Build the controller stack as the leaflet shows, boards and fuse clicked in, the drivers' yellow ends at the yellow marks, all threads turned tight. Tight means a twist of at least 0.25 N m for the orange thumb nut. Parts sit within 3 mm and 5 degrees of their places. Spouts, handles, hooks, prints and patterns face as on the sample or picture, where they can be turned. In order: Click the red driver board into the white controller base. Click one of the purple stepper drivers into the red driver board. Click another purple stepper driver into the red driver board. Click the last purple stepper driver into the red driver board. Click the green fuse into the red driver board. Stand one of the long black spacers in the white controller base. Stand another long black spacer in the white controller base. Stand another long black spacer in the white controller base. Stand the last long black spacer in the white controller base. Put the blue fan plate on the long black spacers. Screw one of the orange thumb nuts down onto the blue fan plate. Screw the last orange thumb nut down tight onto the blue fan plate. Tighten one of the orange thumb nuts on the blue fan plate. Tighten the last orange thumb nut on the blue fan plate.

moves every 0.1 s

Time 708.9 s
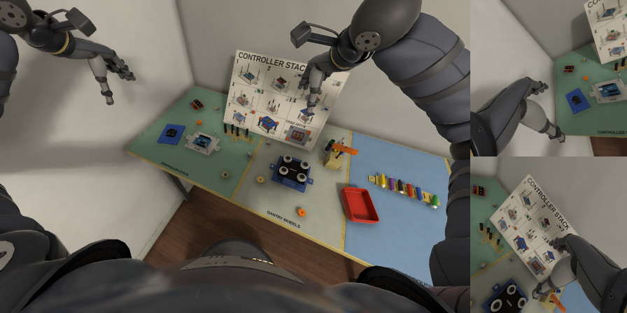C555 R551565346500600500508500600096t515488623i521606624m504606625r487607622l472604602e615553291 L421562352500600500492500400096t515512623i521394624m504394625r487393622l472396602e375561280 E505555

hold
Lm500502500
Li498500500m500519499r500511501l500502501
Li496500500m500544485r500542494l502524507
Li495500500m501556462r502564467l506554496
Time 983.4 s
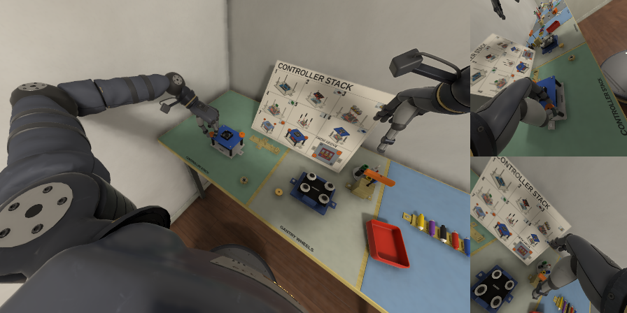C553 R591566319500600500545500589096t515488623i521606624m504606625r487607622l472604602e630553244 L477615365508600496405509531002t523465623i516440625m506455563r490457556l478458551e399552322 E527553

L500499500t500501500i500499500r500501500
L500496500t500502500i500498500r500501500
L500492500t500502500i500497500
L500489500t499503500i500496500
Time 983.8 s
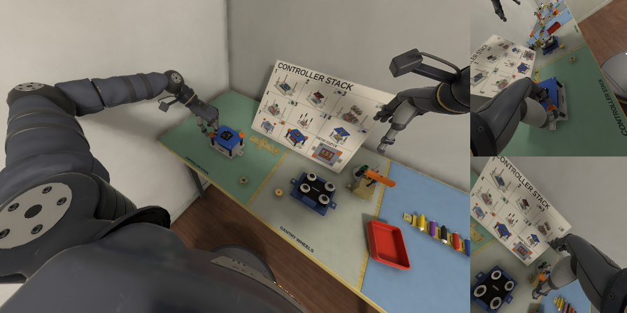C553 R591566319500600500545500589096t515488623i521606624m504606625r487607622l472604602e630553244 L477613364509600496405509531007t523468624i516437625m506455563r490458556l478458551e398551321 E527553

L500489499t495510500i500491500m500500502r500500503l500501503
L499493500500496501500t494510500i500493500m500501507r500501503
L499498501500490501500t494507500i499495500m500501509r500501507l501502506
L500500501500480501500r500500504l500501503
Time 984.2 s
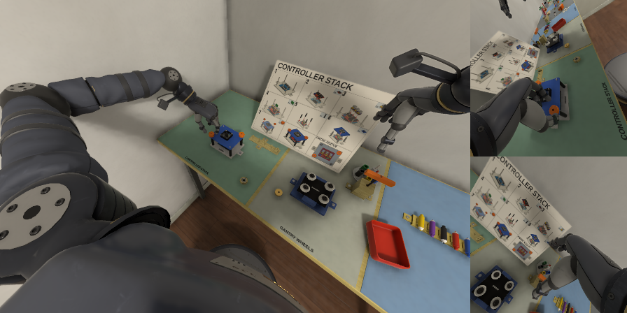C553 R591566319500600500545500589096t515488623i521606624m504606625r487607622l472604602e630553244 L477611364508600497403508521019t517477624i516429625m506457570r490459561l478460555e397551320 E527553

L500500500500472502500t497501501m500500505r500500503
L500499500500466503500r500500502l500500502
L500499500500463503500r500500502
L501499500500463503500r500500502
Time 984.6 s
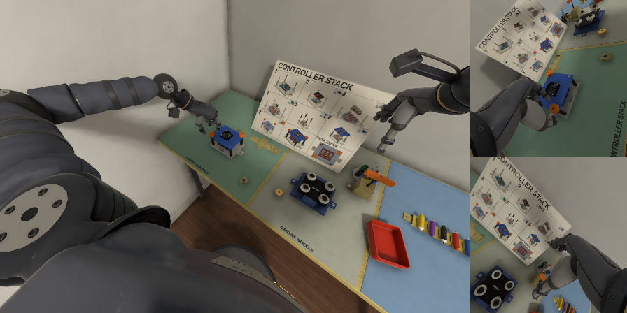C553 R591566319500600500545500589096t515488623i521606624m504606625r487607622l472604602e630553244 L477611365504600500404504472020t515478625i515429625m506457574r490459564l478461558e390550313 E527553

L501499501500464502500r500500502l501500502
L501499501499465502500
L500499502499467502500
L500499502499473501500
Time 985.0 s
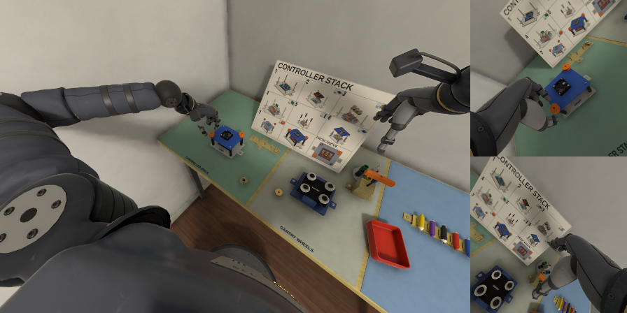C553 R591566319500600500545500589096t515488623i521606624m504606625r487607622l472604602e630553244 L477610365501600500428501430020t515478625i515429625m506457574r490459566l479461559e389550311 E527553

L500500502500481501500
L500500501500489501500
hold
hold
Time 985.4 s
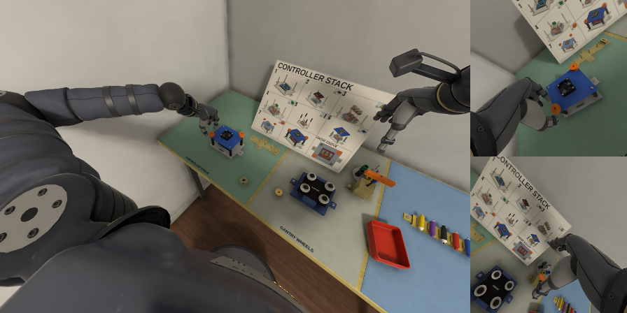C553 R591566319500600500545500589096t515488623i521606624m504606625r487607622l472604602e630553244 L477610365500600500439500421020t515478625i515429625m506457574r490459566l479461559e390550312 E527553

hold
L501502500
L501504500
L500507500
L500509499
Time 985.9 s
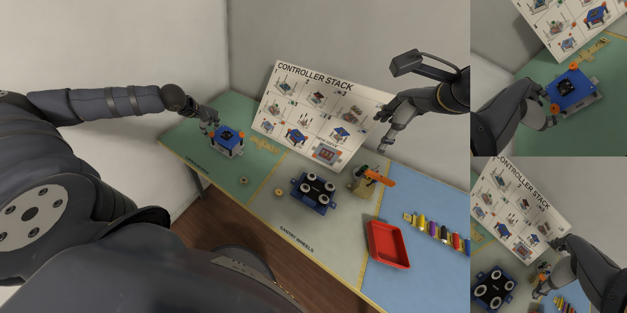C553 R591566319500600500545500589096t515488623i521606624m504606625r487607622l472604602e630553244 L477612365500600500438500421020t515478625i515429625m506457574r490459566l479461559e390550312 E527553

L500509499
L500506500
hold
hold
